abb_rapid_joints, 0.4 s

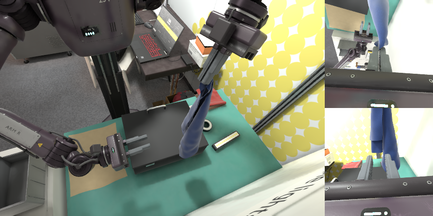R joints 58 43 -93 83 10 47 63, 531 5 326, 9 100 3, 100 -9 0, 24. L joints 144 38 -126 87 -61 51 -115, 554 152 599, 15 -44 -89, 99 12 10, 2. Torso joints 883. Base. Camera 743 -65 848, -50 30 -82, 44 90 6
T_ROB_R: MoveAbsJ [58.1,43.3,-93.3,83.1,10.0,46.7,63.0], vmax, fine, tool0;
T_ROB_R: g_MoveTo 24.4;
T_ROB_L: MoveAbsJ [143.5,37.7,-125.5,86.7,-60.9,51.3,-115.3], vmax, fine, tool0;
T_ROB_L: g_MoveTo 2.3;
Set_torso [883.0];
Set_base [0.0,0.0,0.0];

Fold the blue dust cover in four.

T_ROB_R: MoveAbsJ [59.6,43.3,-95.4,84.1,12.1,45.7,64.5], vmax, fine, tool0;
T_ROB_L: MoveAbsJ [144.4,32.6,-130.5,82.4,-59.9,59.0,-129.7], vmax, fine, tool0;
T_ROB_L: g_MoveTo 0.0;
Set_torso [881.0];
Set_base [-0.1,0.2,0.0];
